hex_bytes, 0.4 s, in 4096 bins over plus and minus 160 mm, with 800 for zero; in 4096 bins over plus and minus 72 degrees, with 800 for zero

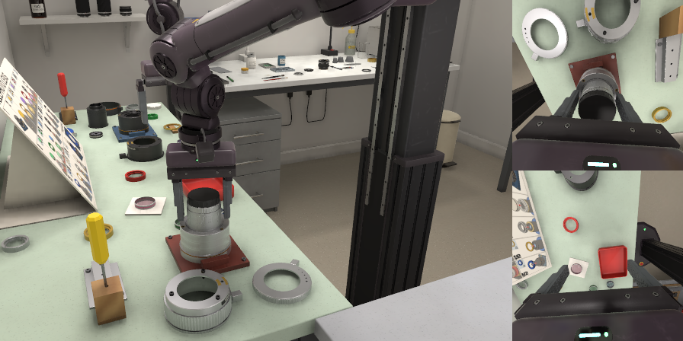R -186 297 984, 0 100 0, 91 0 41, 110. L -87 383 697, 0 100 0, -99 0 -11, 68. Base. Camera 471, 0 40 92, 100 -1 0

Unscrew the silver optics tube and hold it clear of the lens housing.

8008008008008008000007FE7FE7F97F5806DC1611800800800
